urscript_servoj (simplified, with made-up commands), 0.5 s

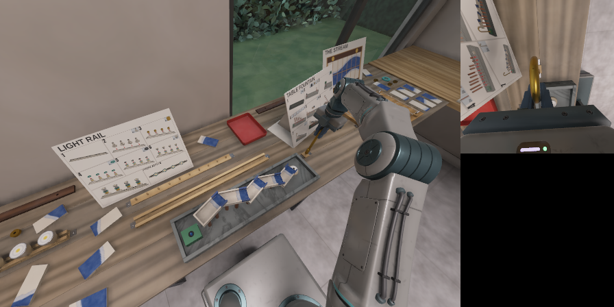R joints -37 56 11 51 -8 76 45, 560 454 160, -4 0 -100, 1 -100 0, 12. Torso joints 516. Base. Head 60 54. Camera -39 214 717, 29 51 -81, 87 -50 0
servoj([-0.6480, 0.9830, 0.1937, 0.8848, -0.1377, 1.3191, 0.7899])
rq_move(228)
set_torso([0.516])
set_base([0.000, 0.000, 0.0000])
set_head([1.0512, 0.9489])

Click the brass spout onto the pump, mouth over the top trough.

servoj([-0.6713, 0.7050, 0.2094, 1.2206, -0.1095, 1.2587, 0.8627])
rq_move(255)
set_base([0.000, 0.000, 0.0002])
